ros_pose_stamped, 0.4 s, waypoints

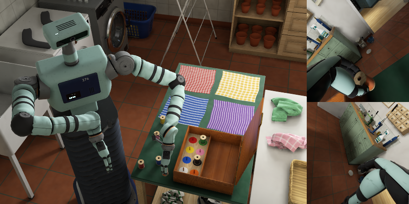R 404 5 270, 0 0 -100, 100 0 0, 81, tips 13 -10 103, 18 89 104, 3 90 105. L 431 275 84, 0 0 -100, -86 50 0, 24, tips 13 -21 105, 18 -59 105, 3 -56 105. Base. Camera 1386 -110 1550, -68 25 -69, 39 92 -5
right_pose: {position: {x: 0.4041, y: 0.0046, z: 0.2702}, orientation: {x: -0.707, y: -0.708, z: 0.001, w: 0.000}}
right_gripper: {position: 0.0806}
right_thumb: {thumb_x: 0.0126, thumb_y: -0.0104, thumb_z: 0.1033}
right_index: {index_x: 0.0178, index_y: 0.0890, index_z: 0.1043}
right_middle: {middle_x: 0.0034, middle_y: 0.0896, middle_z: 0.1053}
left_pose: {position: {x: 0.4309, y: 0.2748, z: 0.0839}, orientation: {x: 0.498, y: -0.867, z: -0.002, w: 0.001}}
left_gripper: {position: 0.0244}
left_thumb: {thumb_x: 0.0132, thumb_y: -0.0207, thumb_z: 0.1046}
left_index: {index_x: 0.0177, index_y: -0.0589, index_z: 0.1053}
left_middle: {middle_x: 0.0034, middle_y: -0.0564, middle_z: 0.1049}
base: {forward: 0.0000, left: 0.0000, turn_left: 0.000}

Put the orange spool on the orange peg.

right_pose: {position: {x: 0.4041, y: 0.0047, z: 0.2702}, orientation: {x: -0.707, y: -0.708, z: 0.001, w: 0.000}}
left_pose: {position: {x: 0.4344, y: 0.2835, z: 0.1395}, orientation: {x: 0.501, y: -0.866, z: -0.001, w: 0.000}}
left_gripper: {position: 0.0098}
left_thumb: {thumb_x: 0.0143, thumb_y: -0.0312, thumb_z: 0.1021}
left_index: {index_x: 0.0172, index_y: -0.0514, index_z: 0.1036}
left_middle: {middle_x: 0.0031, middle_y: -0.0542, middle_z: 0.1049}
